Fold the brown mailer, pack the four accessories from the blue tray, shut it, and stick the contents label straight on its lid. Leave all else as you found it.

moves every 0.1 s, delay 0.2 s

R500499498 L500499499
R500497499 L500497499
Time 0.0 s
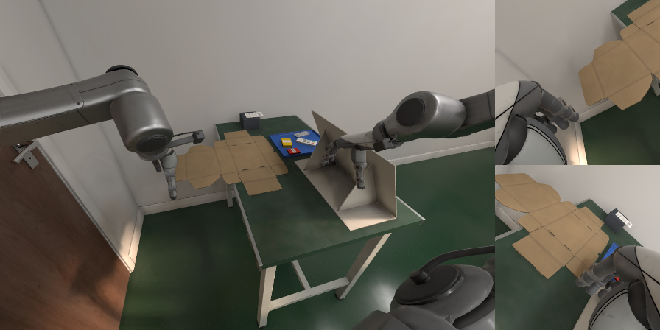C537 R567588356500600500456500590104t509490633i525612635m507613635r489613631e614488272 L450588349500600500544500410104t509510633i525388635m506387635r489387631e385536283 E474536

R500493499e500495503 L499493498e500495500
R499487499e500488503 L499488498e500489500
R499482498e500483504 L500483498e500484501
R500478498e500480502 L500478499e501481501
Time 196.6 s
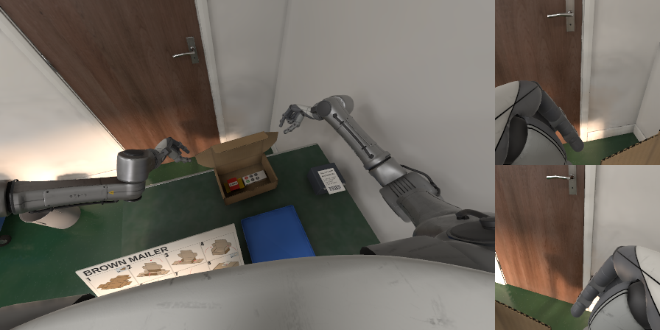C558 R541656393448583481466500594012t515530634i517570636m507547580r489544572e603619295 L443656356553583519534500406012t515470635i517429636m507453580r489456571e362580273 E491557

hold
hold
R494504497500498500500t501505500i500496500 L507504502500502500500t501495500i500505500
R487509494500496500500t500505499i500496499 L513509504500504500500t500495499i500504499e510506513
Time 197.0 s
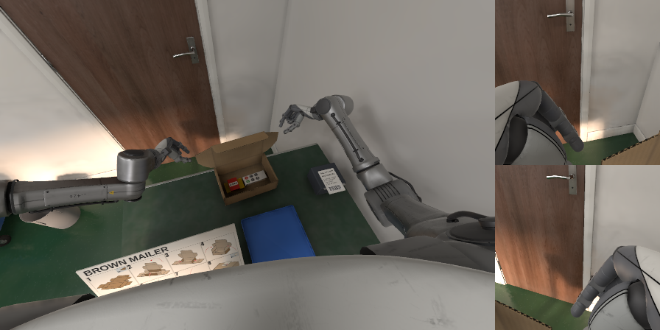C558 R541656393448583481466500594012t515530634i517570636m507547580r489544572e597624293 L443656356553583519534500406012t515470635i517429636m507453580r489456571e362580273 E491557

R484511493500495500500t501511497i501490497m500500498r500500498 L516512505500505501500t501489497i501511497m500500498r500500498
R485510493501495499500t500502500i500498500m500501500r500499500 L516512506500504501500t500499500i500501500m499500500r500500501
R485510493501495499500t500504499i501496499m500500499r500500499 L516511505499504501500t500495499i501505499m500500499r500500499
R486510493500496499500t500509497i501491497m500500497r500500497 L515509504500504501500t501490497i502510497m500500497r500500497
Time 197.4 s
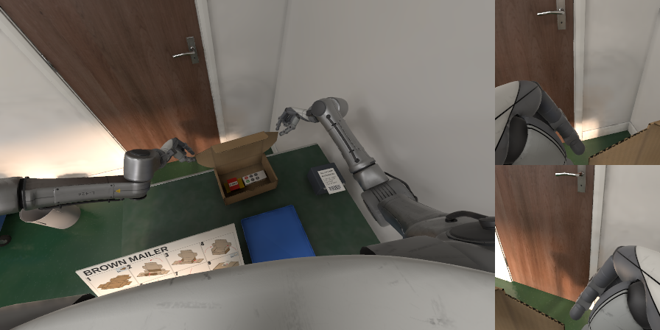C558 R537659391449583478461500592003t516537633i517564634m507547580r489544571e595624294 L448659358553583517530500404003t516463634i517435635m507453580r489456571e365582277 E491557

R491506495500498500500t501515495i502485495 L509505502t500502501i500498501m500500501r500500501
Rt500510497i501491497m500500497r500500497 L503502500500501500500m500500502
Rt499504499i500497499m500500497r500500497 Lt498508502i498492502
Rt500505498i501496498m500500497r500500497 L500499499t500500501i499500500
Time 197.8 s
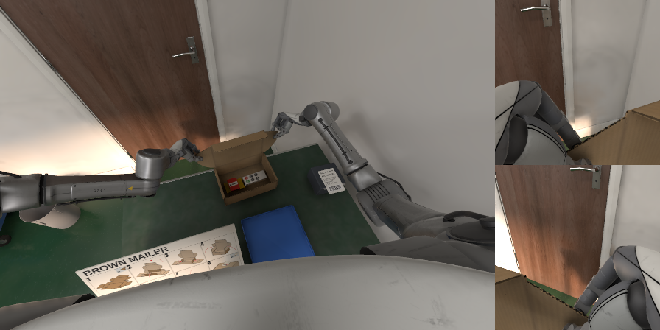C558 R531664389451584476456500590000t517542632i518557633m507547577r489544568e592625294 L454663360553584514525500403000t517458633i518441634m507453578r489456569e369585280 E491557

Rt500511496i502490496m500500497r500501497 Lt501494500i500505500
Rt500512496i502489496m500500497r500501497
Rt501512496m500500497r500501497 Lt501493500i501505500
Rt501513496i502488496m500500497 Lt501495500i501505500
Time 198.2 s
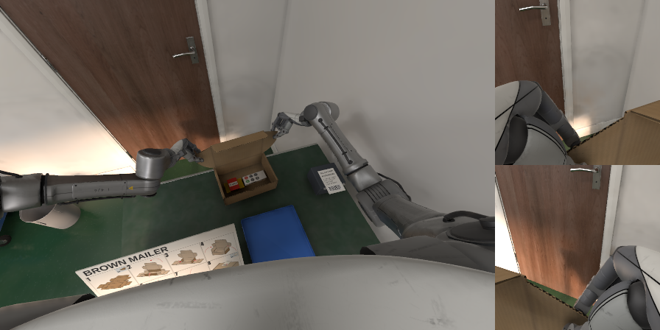C558 R531664389451584476456500590000t517543632i518558633m507547573r489544564e592626294 L454664360553584513524500403001t516462635i517437636m507453580r489456572e369585281 E491557

Rt501513495i502488495m500501497r500501498 Lt500500499i501505500
Rt501513495i502487495 Lt501494498i501505498r500500499
Rt501514495r500501499 Lt502486495i502512495m500500497r500500497
Rt501514495 Lt503478491i503517491
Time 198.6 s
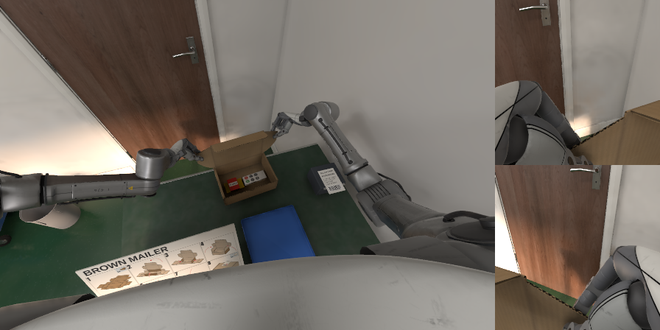C558 R531663389451584476456500590000t518543632i518557633m507548569r489545561e592626294 L454664360553584513524500403000t517458635i518441636m507453580r489456572e369585281 E491557

Rt501514495 Lt502479492i503518492m500500496r500500497
R499500497500501500500t501514495 L500499499500499500500t502480492i503519492m500500497r500500497
R500500495500508500500t501514495 L501498496500492500500t502481492m500500497r500500497
R500500492500515500500t501514494 L503498493500485500500t502481492i502520491m500500497r500500497e506511500
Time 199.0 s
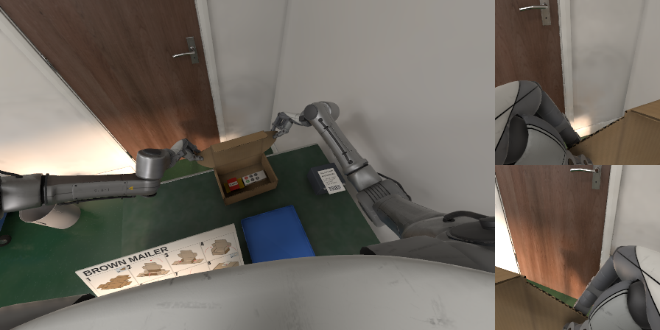C558 R531663389451584476456500590000t517543633i518557634m507548568r489546560e592625294 L454664360553584513524500403000t518456634i519442635m507453577r489456568e369586281 E491557

R500500490500518500500t501514495i503486494 L504499492500481500500t502481492m500500497r500499497e509515501
R500500490500519500500t501514495 L505499492501480500500t502481492m500500497r500499497e512518503
R500500490500520500500t501514495 L507499492501481500500t502481493m500500497r500499497
R499500489500520500500t501514495 L509499492500481500500t502482493m500500497
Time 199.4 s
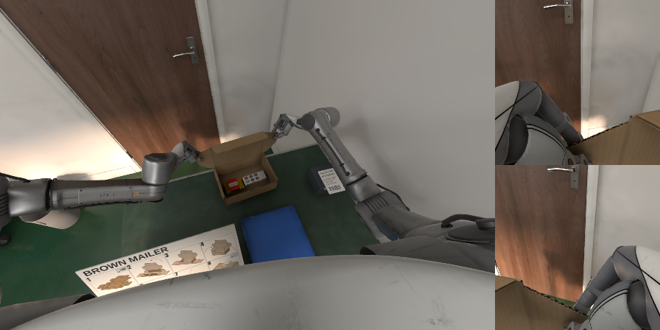C558 R532663387448584485473500596000t518544632i519557634m507548568r489546560e591631286 L454664359550584523542500409000t518455634i522442636m507453573r489456564e371589280 E491557

R498500487500519500500t501514495 L510499491500481500500t503482493m500499497r500499498
R497500485500519500500t501513495 L513499490500481500500
R494501482500519500500t501513495i500484493 L517499489501481500500e530538496
R492501479500517501500t501512495e469513472 L521499488501483500500t501482493i498520491r500499499e535543491
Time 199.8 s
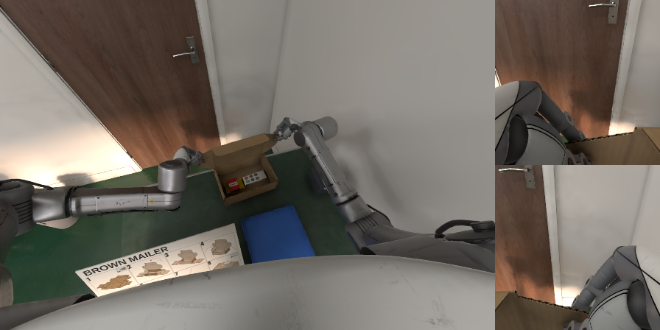C558 R533663384446584501502500600000t518544633i520558634m507548568r489546560e583638274 L455664356541584536566500425000t518454634i523442636m507452569r489455561e377598280 E491557

R489500479500512501500t501513495i503485494e484508478 L523499489500488500500t501483493e534538492
R488501480500507500500t500510496i502489496e498504485 L524500492500493500500t501487495i498517493
R491502484500502500500t500504499i500496499e504501490 L520501494500498500500t500496498i499506498
R494502487500497500500t500501499i500498499e505500493 L517500494501502500500t500501500i501500500r500501501
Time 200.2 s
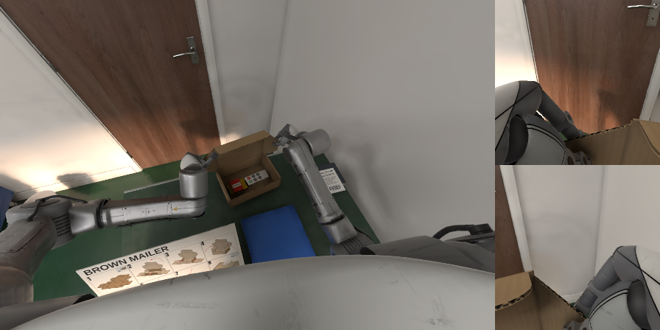C558 R531663377448584514526500596000t518544633i518559634m507548568r489546560e573644263 L461663352531584545582500443000t518453633i523440636m507452568r489453560e389614278 E491557

R495501487500495501500t500500499i500498499e506500494 L514499494501504499500i501501500
R495501487499494501500t500501499e508500495 L513500493500505499500t500502500i501502499
R494500488499490500500t500501499i500497499e516497501 L513500494500510500500t500502500i500502499
R491499489500486500500t500500499i500498498e523494508 L515500497500515500500t499504500i500501498m500501501
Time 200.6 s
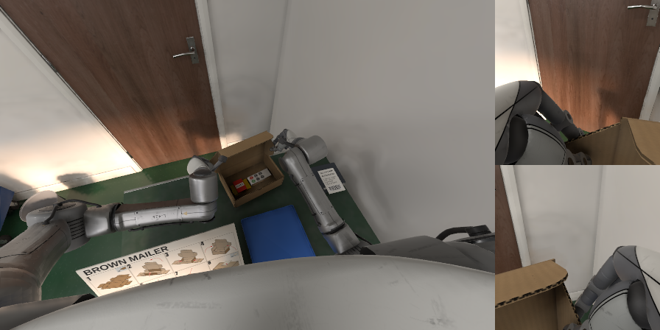C558 R529664371448584515526500596000t517541633i517564635m507548568r489546560e575645258 L467663349531584545582500443000t518453633i523436637m507451567r489454560e393617277 E491557

R488498490500483501500t499495500i500500498m500500502r500499503e525492512 L516500500500516500500t499508501i499498498m500502504r500501503
R487497492500483501500t498489500i500502498m500497505r500498506 L517500501500516499500t498512501i495496497m500503507r500501506
R492497495500490501500t498486500i500508499m500499507r500497507 L511500501500511499500t498513501i494493498m500500509r500502507
R500499498500495501500t499495501i500504500m500500504r500499506 L503501499500506499500t499505500i494499498m500500510r500501506
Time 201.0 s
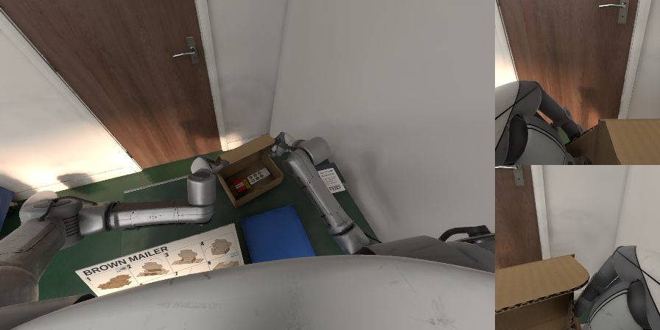C558 R525664367446584505509500600005t516537633i516569635m507548569r489546561e583643259 L472663348538584539571501430000t517458633i523432637m507452568r489455561e390614279 E491557

R511500504501491500500t500498501i501505501m500500502r500500505 L491502496500509500500t500504500i496499499m500499510r500501504
R522500511502485500500t499497501i500508501m500500502 L479503493501515501500t499505500i497497500m499498515r500500503
R527498515502482501500t499494500i500511500 L472502493502518501500t499509500i500494501m499497513e461471486
R527496515502482501500i500508500m499501505 L470499494502518501500t498509500i500495501e462467486
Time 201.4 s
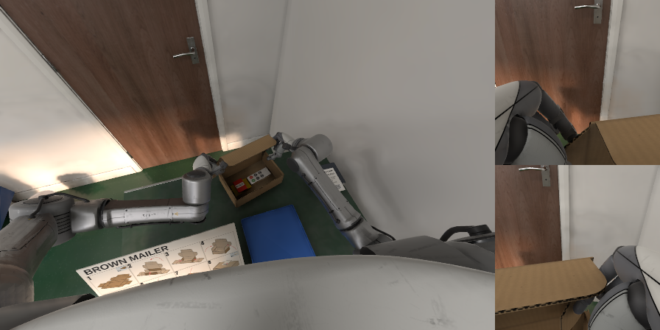C558 R525664366446584498495499600017t515527634i516574634m507547575r489544570e590640263 L473663348543584534561501421012t515468634i516427634m507454575r489457570e386610279 E491557

R526494516503482500500i500501500 L470496495502518501500m500498505e466467485
R523494517503482500500i500497501 L471495496502519501500i500499500m500502500e470467485
R517494518503482500500i500496501 L474495502502519501500m500503496e476469491
R510494521502482500500i500497500 L479495510502519501500m500501492
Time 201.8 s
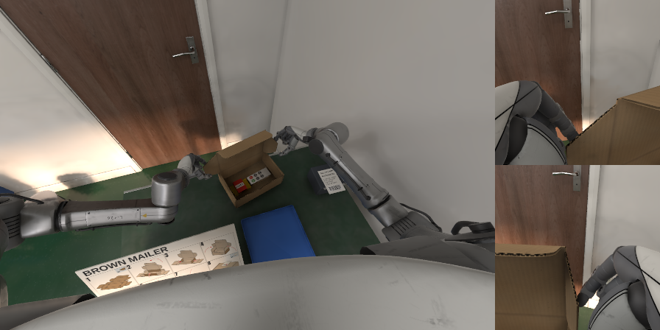C558 R536663372448584486468496595028t514521634i516584635m506547580r489544571e607628274 L461663345548584524538505408026t514478634i516420635m506451588r489456571e370597272 E491557

R500494523502482500500 L485495518502519501500
R490493524503482500500t500501500i499497500 L491494524502519501500t500498500i500501500
R483494519503482500500t500502500i500498500 L499494526502518501500m500500499
R478494514503482500500t501508499i501492499m500500498r500500499 L506494525502518501500t501491499i501508499m500501498r500500499
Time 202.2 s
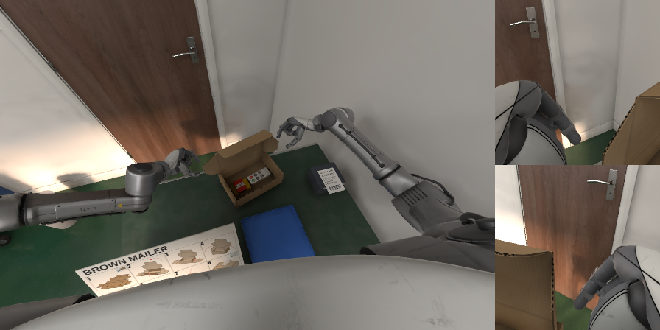C558 R540661381453585476444492582027t514521634i517581635m506547580r489544571e610617291 L452661349551585513511508401027t514479634i516420635m506453582r489456571e363586271 E491557

R474494507503482500500t500502500i500498500m501500500r500500501 L514494522502518502500t500498500i500502500m500500499r500501500
R474495501502483500500t500505499i500494499m501500500r500499500 L518494518502517502500t500494499i500505499m500500499r500500499
R483496498501490500500t499498500i499502500m500500501r500500501 L513496510501511501500t499503500i499498500m500500501r500500501
R494498498501497500500 L504498503
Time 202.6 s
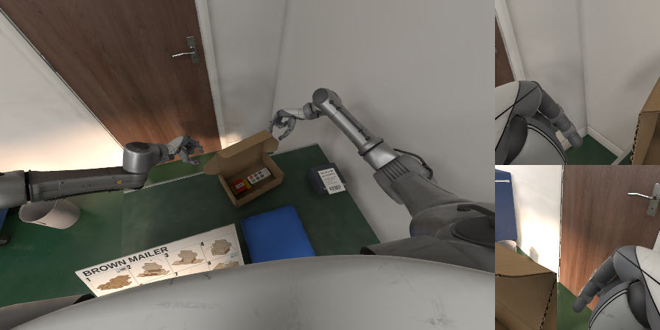C558 R531659387461586468424489564019t515526634i517576635m507547579r489544571e600611306 L455659358551586501483511402018t515473634i517424635m507453580r489457571e367581280 E491557

R500498498 Li500498501
hold
hold
hold
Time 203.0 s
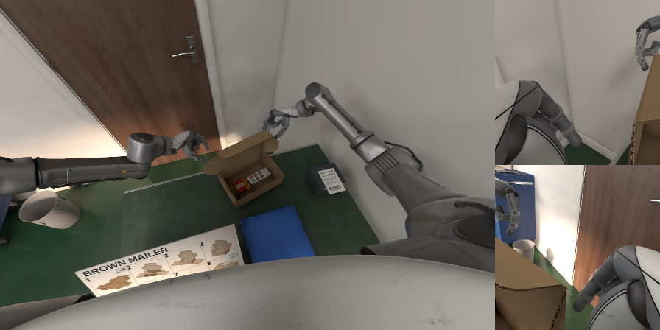C558 R527659386464586465418488556021t514524634i516577635m507547580r489544572e596610309 L458659361550586496473511404022t514476634i516422635m507453580r489457572e369579285 E491557

L500500500
R501500499 L500500500
R501499498
hold
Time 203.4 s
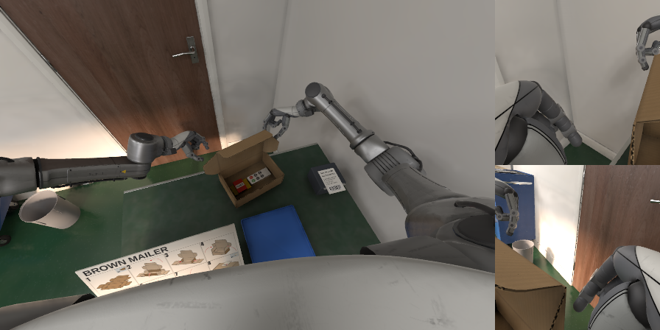C558 R527659387464586465418488556022t514524634i516577635m507547580r489544572e596610310 L458659361551586496474511404022t514476634i517422636m507453580r489457572e370579285 E491557

hold
hold
R519500507501497499500t500503500i500498500 L485499490t501497501i500504500
R538501512503493499500t501504500i500496500 L472499481500499500500t501496501i500505500
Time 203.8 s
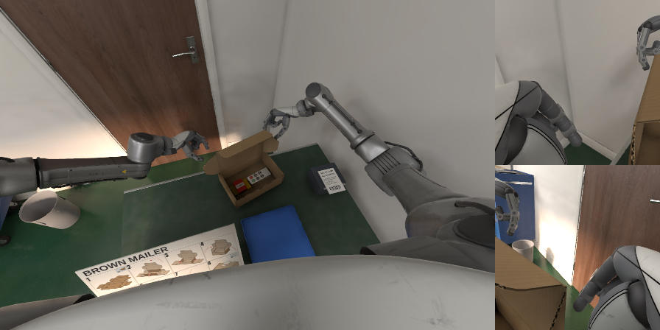C558 R527659387464586465418488556022t514524634i516577635m507547580r489544572e596610310 L458659362551586496474511404022t514476634i517422636m507453580r489457572e370579285 E491557

R542502500506489499500t501504500 L475499478498495499500t501495500i500506500
R536504481509485498500t501503500i500496500 L486500480496490499500i500503499
R529505471509483498500t501503500i500496500 L496500484495488500500t501490498i501510498m500500498r500500498
R521507467509483498500i500496500 L503499487495487500500t500500499i499500500m500499500r500500499e500494503
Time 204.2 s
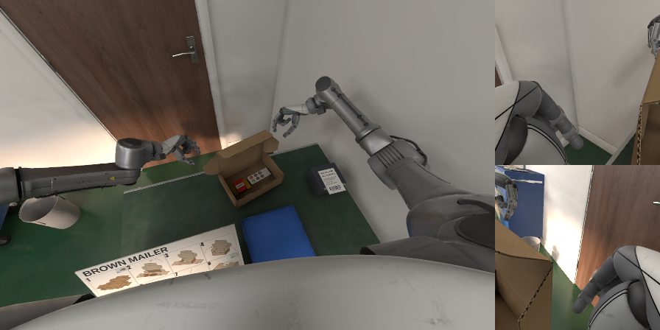C558 R540660389468588466413487548017t515528634i516574635m507547580r489544572e598606311 L450659356551586497477510403016t515472635i517427636m507453580r489457572e364579277 E491557

R507509464509483498500t501503500i500496500 L504499490494486499500t500495499i500506499m500500499r500500499e501493505
R495511461508483498500i500496500 L504500490494487499500t499503501i499497501m500500501r500500501e502495506
R486511460508483498500t500503500i500496500 L503501489495487500500e502498505
R481511461509483498500t500503500i500496500 L504500489495487500500
